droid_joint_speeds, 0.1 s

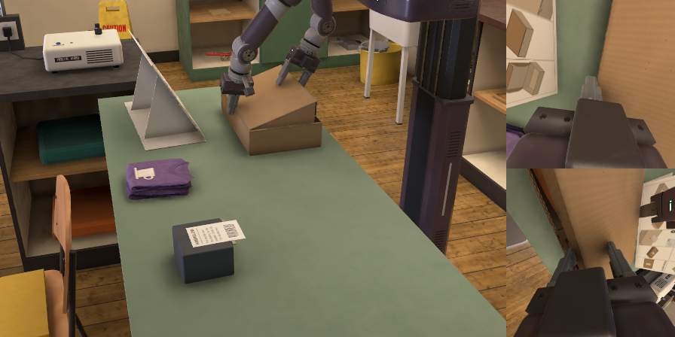R joints -34 48 56 87 25 -38 -81, 377 -45 126, 49 1 -87, 87 3 49, 61. L joints -17 98 -1 47 -151 -25 82, 575 -21 73, 17 -27 -95, -99 -2 -17, 0. Torso joints 957. Base. Camera 910 1769 815, -20 -86 -47, -97 23 -1

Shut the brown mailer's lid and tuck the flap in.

[-0.03, 0.12, 0.01, -0.09, 0.01, -0.03, 0.02, 0.36, 0.00, 0.00, 0.00, 0.00, 0.00, 0.00, 0.00, 1.00, 0.000, 0.000, 0.000, 0.00]
